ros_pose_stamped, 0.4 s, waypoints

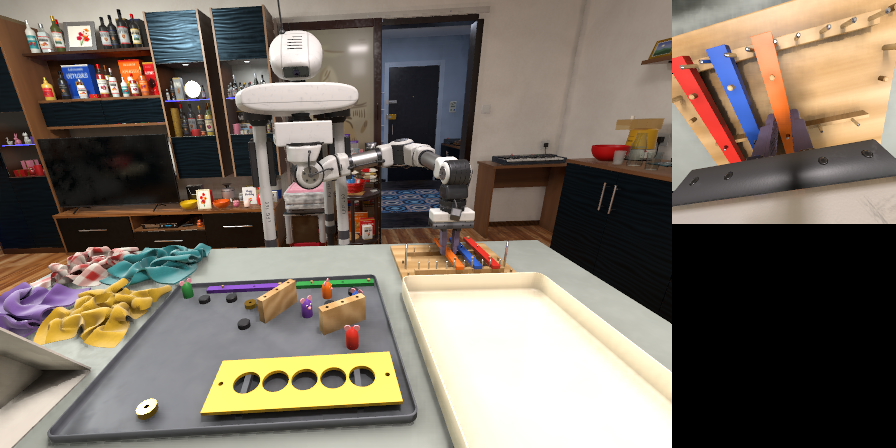R 619 340 43, 1 -1 -100, -25 -97 0, 19. Base. Camera 1324 -146 411, -92 21 -33, 23 97 -4
pose: {position: {x: 0.6185, y: 0.3398, z: 0.0430}, orientation: {x: 0.992, y: -0.125, z: 0.004, w: 0.002}}
gripper: {position: 0.0187}
base: {forward: 0.0000, left: 0.0000, turn_left: 0.000}

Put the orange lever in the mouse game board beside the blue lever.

pose: {position: {x: 0.6185, y: 0.3398, z: 0.0410}, orientation: {x: 0.992, y: -0.125, z: 0.004, w: 0.003}}
gripper: {position: 0.0307}
base: {forward: -0.0007, left: 0.0004, turn_left: 0.000}
